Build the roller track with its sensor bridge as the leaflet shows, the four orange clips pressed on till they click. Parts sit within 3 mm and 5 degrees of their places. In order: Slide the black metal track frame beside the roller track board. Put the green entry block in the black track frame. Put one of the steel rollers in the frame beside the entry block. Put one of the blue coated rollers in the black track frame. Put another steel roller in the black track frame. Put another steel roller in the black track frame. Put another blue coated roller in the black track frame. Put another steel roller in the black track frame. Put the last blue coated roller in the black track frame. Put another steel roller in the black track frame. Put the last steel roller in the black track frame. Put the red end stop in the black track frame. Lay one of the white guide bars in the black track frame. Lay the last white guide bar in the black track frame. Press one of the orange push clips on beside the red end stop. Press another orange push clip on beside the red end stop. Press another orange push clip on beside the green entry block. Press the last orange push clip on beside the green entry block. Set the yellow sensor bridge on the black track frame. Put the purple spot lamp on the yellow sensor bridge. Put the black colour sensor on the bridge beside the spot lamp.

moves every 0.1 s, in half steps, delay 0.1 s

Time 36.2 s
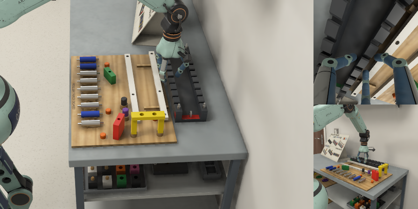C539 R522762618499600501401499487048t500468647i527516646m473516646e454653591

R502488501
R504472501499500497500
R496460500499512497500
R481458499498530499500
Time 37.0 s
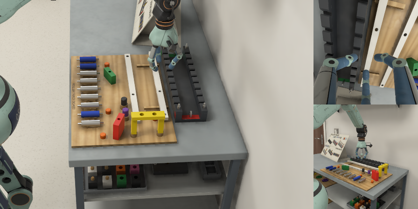C539 R515752618502600498404502527046t500469647i527516646m473516646e447642591

R455492499497570497500
R455496499498570495500
R454498501498570495500
R454496501498568495500
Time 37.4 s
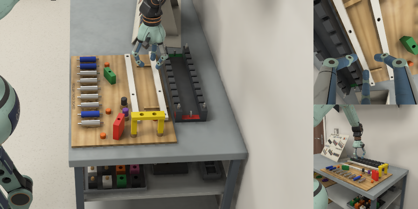C539 R506750618504600495430506571046t500469647i527516646m473516646e441635591

R457498500499568493500
R455500499499570493500
R455500499499570493500
R457498500499568491500
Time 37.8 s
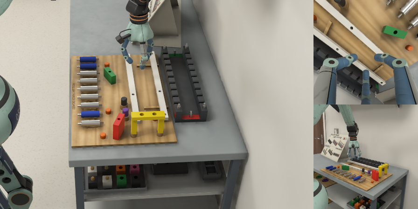C539 R496750618505599492475510596046t500469647i527516646m473516646e436630592

R456500502500568489500
R455502499502570490500
R455504499502570490500
R457504500502568490500
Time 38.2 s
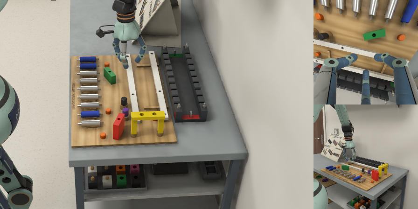C539 R485750617508599488533509594046t500469647i527516646m473516646e429625593

R457506500502566490500
R457508500502566490500
R463512500502558490500
R468516500501548492500
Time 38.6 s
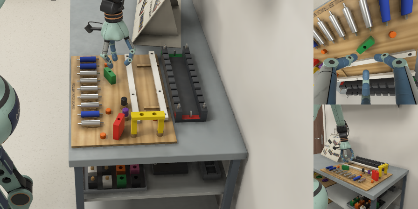C539 R477752617509598485570504571046t500469647i527516646m473516646e426623594

R478518500500534494500
R487518501501520496500
R494514500501510498500
R498506499
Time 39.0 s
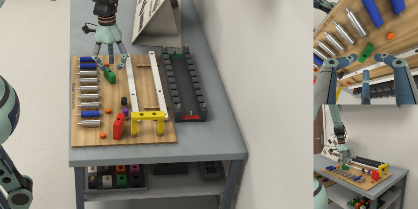C539 R473755617510598484584500554046t500469647i527516646m473516646e425623596

hold
hold
R500516500
R502532501500502500500
R502534501
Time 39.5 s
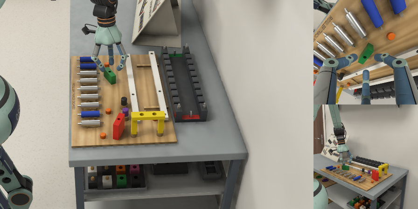C539 R473758617510598484584500554046t500469647i527516646m473516646e427625597

R502528501
R498516499
R498506499
hold
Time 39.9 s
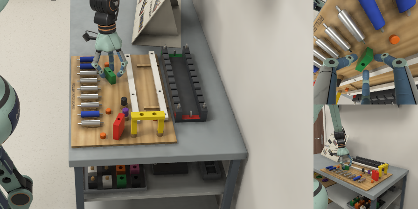C539 R473763617510598483585500553046t500469647i527516646m473516646e429628599

hold
Rt500512500i491494501m509494501
hold
Rt500513500i490494500m510494500
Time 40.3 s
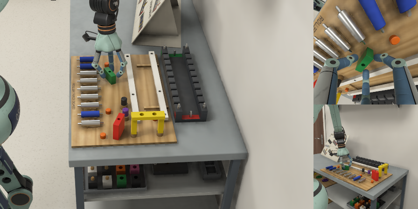C539 R473763617510598484585500553038t500475647i524514647m477514647e429628599

Rt500506500i490494500m510494500
Rt500500499i499499499m506496499
Rm506496499
Rt500507497i494496497m505496497
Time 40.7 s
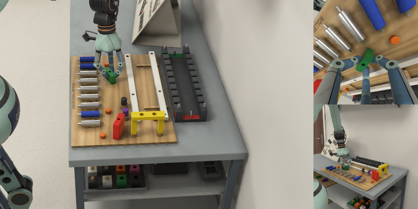C539 R473763617510598484585500553024t500479647i517511648m484510648e429628599

Rt500513496i487492495m511493494
Rt500518494i482489491m516490490
Rt500517493m515488490
Ri490489493m511488492
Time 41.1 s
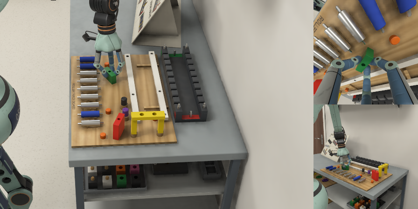C539 R473763617510598484585500553014t500481647i509510645m492510645e429628599

Ri495489495m505488495
Rm504488495
R500492500i496488495m503487495
R500480500
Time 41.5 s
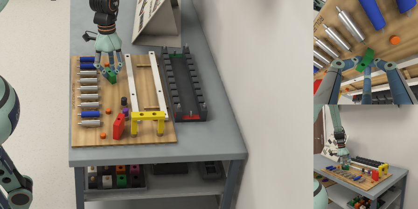C539 R473762617510598484585500553012t500481647i507509644m493509644e429627599

R506456502500498500500t500517492i497488496m502487496
R510428506500494500500
R527414519499484502500
R546418536499474504500t500518491i498487496m501487496
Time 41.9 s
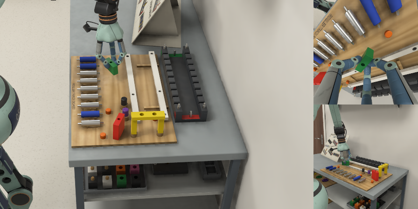C539 R476749620511598484581500558012t500480648i507509644m493509644e423621595

R567438553499462504500t500517492i491491493m508491493
R585462566499452504500
R596482573499446502500
R601494577499442502500
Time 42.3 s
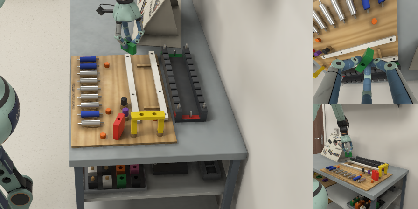C539 R493739633513598488558503582012t500481647i507509644m494509643e428626598

R603500578497440501500
R603502578498442499500
R601508577498444499500
R596518573496444499500
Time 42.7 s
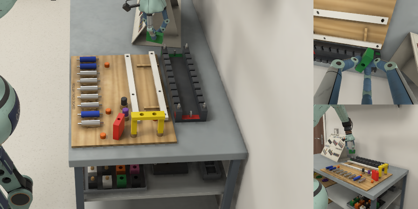C539 R512739648515598492523505597012t500481647i507509643m494509643e437638605

R581534561497452497500
R559548545500466496500
R536550527500480496500
R516540513499490497500
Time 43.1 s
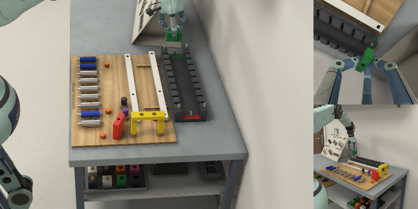C539 R528748660518598495491507599012t500481647i507509643m494509643e448665614

R507524505
hold
hold
hold
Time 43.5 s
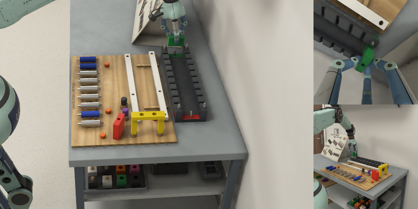C539 R529751661519598495489507599012t500481647i507509643m494509643e449667615

R500516500498500499500
R500532500
R499544502497500501500
R500544500
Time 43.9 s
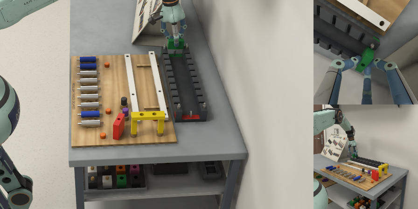C539 R529756661519598494489508599012t500481647i507509643m494509643e449669615

R500538500
R500526500
R500514500
hold
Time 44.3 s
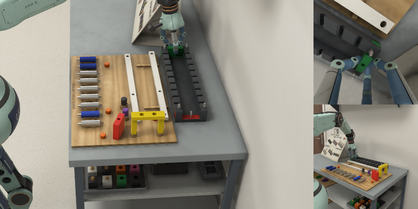C539 R529763661519598493489509599012t500481647i507509643m494509643e450675616

hold
Rt500516493i492492495m508492495
Rt500510495i498495498m502495498
Rt500500498i508501502m491501502
Rt500492499i516505503m484506503
Rt500491499i517506503m483506503
Rt500492500i516504502m484504502
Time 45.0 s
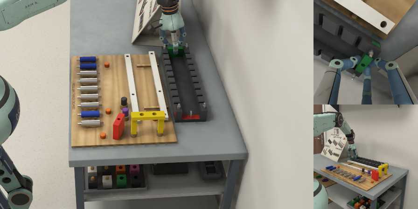C539 R529763661519598493489509599020t500478647i512511645m488511644e450675616

Rt500497500i507501501m493501501
Ri502499500m498499500
R500498500
R500486500
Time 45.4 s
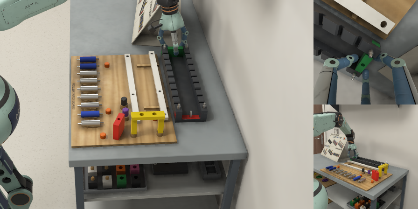C539 R529763661519598493489509599042t500471646i525514647m475514647e450675616

R498470499i499500500
R487452495
R471442486499498502500
R439448474500498504500
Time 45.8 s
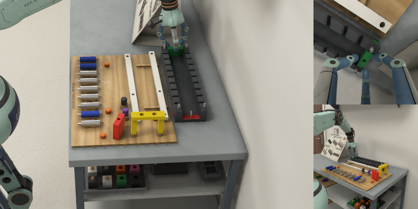C539 R528757660519598493489509599041t500472646i525514647m475514646e449669615

R410464460501498507500
R393480451503498508500
R387492444503498510500
R388498440502498512500
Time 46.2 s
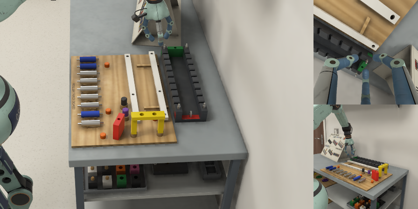C539 R511749653516599495487507599041t500472646i524514647m475514646e440645609

R389500434502498512500
R393500427502498512500
R397500424503498510500
R398502421503498510500
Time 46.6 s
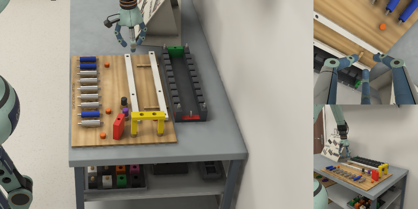C539 R487748638510600497485504599041t500472646i524514647m475514646e429628600

R402504418502498512500
R408510418502498512500
R416520423501498509500
R433536441501500507500
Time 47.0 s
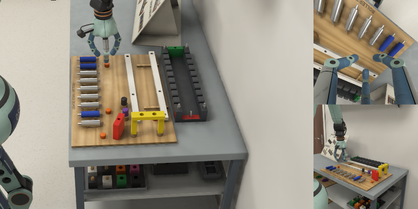C539 R463750619503600500483500599041t500472646i524514647m475514646e418616588

R454546460500500506500
R477542478
R490530492
R496516499
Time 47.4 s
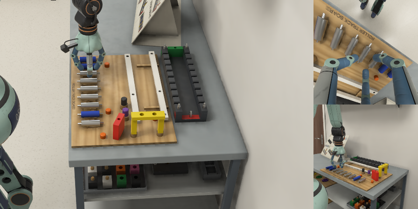C539 R455758611500600500483500599041t500472646i524514647m475514646e421617588

hold
hold
R500516500500502500500
R501530498500504500500
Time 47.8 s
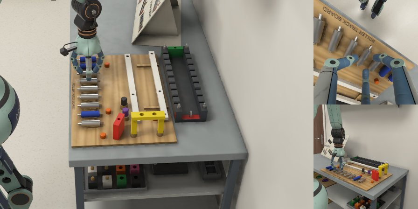C539 R454760611500600500483500599041t500472646i524514647m475514646e423619590

R501532498
R502528501
R500516500
hold
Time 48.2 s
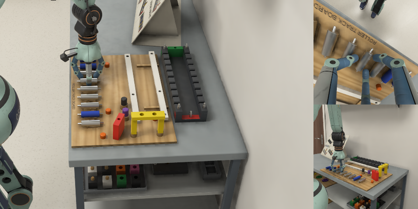C539 R454766611499600500485500599041t500472646i524514647m475514646e427623592

R498500499
hold
Rt500505500i495497500m505497500
Rt500511500i489494500m510494500
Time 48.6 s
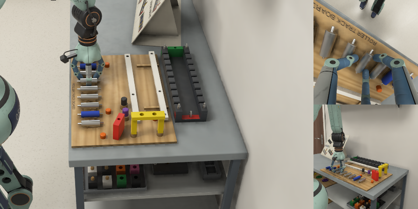C539 R454767611500600500485500599041t500472646i524514647m475514646e427623592

Rt500511500m510494500
Rt500501500i497498499m502499500
Rt500503497i496496496m504497497
Rt500507496i493493495m507495495
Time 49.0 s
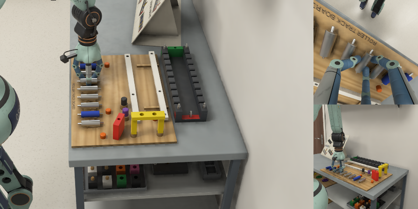C539 R454767611500600500485500599026t500478647i517511648m483511647e427623592

Rt500509496i492493495m508494495
Rt500509497i493493496m506494497
Ri495492497
Rm503493498
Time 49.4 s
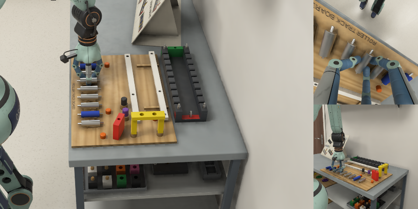C539 R454767611500600500485500599021t500479646i514511645m486510644e427623592

Rt500509496i497492497m502493498
hold
hold
R503486499
R509472504502500501500i498491498m501492498
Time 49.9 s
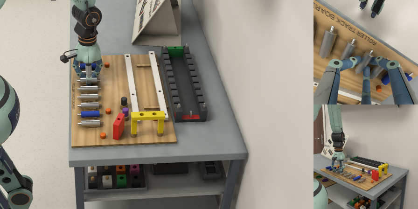C539 R454766611500600500485500599021t500479646i513510645m486510645e426622592

R531460514
R555458529504500500500
R584464544508500501500
R603474554508500501500
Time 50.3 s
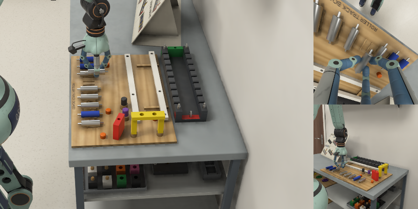C539 R466757617499600504485496599021t500478646i514509645m486509645e426621590

R613484558508502501500i500493498m500493498
R614488561510502502500
R614490561511500500500
R614490561511500500500
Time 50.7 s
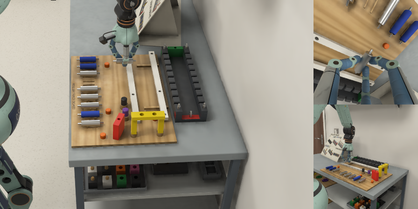C539 R487754629497600509485490598021t500478646i514509645m486508644e433628592

R614490561511500500500
R613490558511502500500
R611494557509502499500
R603498554509500499500
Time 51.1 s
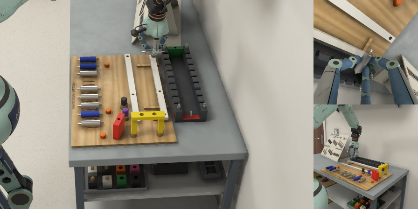C539 R514752643496598517486483598021t500478646i514509645m486508644e448648598

R589508546509500499500
R569516536507502499500
R544522524505502498500
R522522511
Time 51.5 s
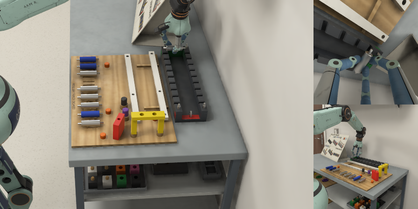C539 R528754651496598521486479597021t500478646i514509645m486508644e455665601

R507512503
R502504501
hold
hold
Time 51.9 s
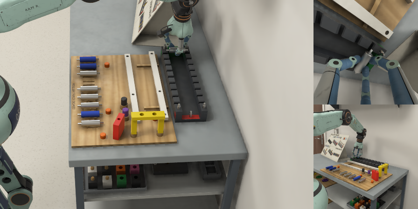C539 R530757652496598522486478597021t500478646i514509645m486508644e457671602

R499512502500498500500
R499522502
R499524502
R502520501
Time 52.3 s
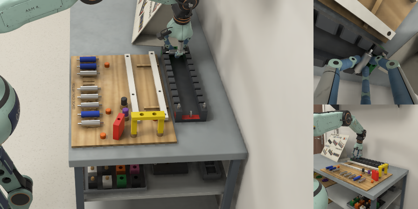C539 R530760652496598522486478596021t500478646i514509645m486508644e457672602

Rt500511495i500493499m500494499
R500504500
hold
hold
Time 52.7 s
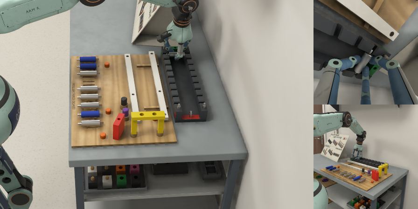C539 R530762652496598522486478596021t500478646i514509645m485508645e458674602

Rt500508497i499496499m500496499
Rt500503499i500498500m500499500
Rt500499500i501501500m499501500
Rt500497500i503501500m497501500
hold
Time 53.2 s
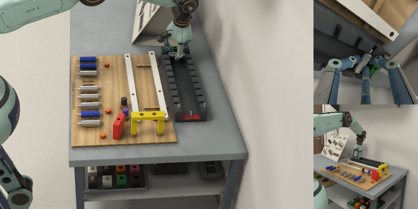C539 R530762652496598522486478596022t500476647i514509645m485509645e458674602

hold
R500498500t500501500
R500486500499500502500t500502500
R498472499i502501501m497501501
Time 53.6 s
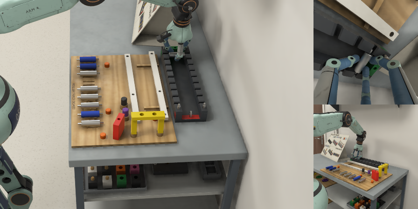C539 R530762652496597522486478596025t500474646i515510645m484509644e458674602

R484458496m499501500
R464454492498500499500i504502501m497502501
R431462483494500498500t500499500m497502501
R402478476492500499500i504502501m497502502
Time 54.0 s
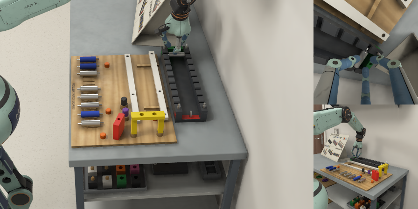C539 R525753651496598521486479597028t500476646i518511646m481510645e452658601

R382490472489500500500
R376500472489498500500
R374504469489498500500i501500500m499501500
R372504470489500500500
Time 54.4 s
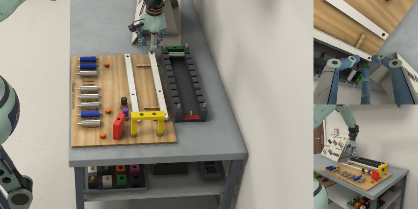C539 R503751646498599515485485598033t500475646i521513647m479512647e442640599

R372506470489500500500
R372506470489500500500
R378510471489500500500
R384514473489500500500
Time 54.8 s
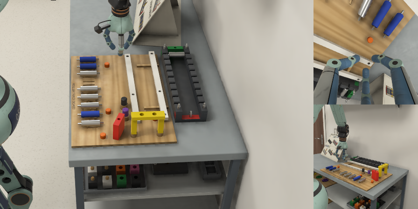C539 R472753638500600507485493599034t500475646i521512647m478513646e425624598

R401520478491500501500
R425524483493500501500
R455526488
R479524494
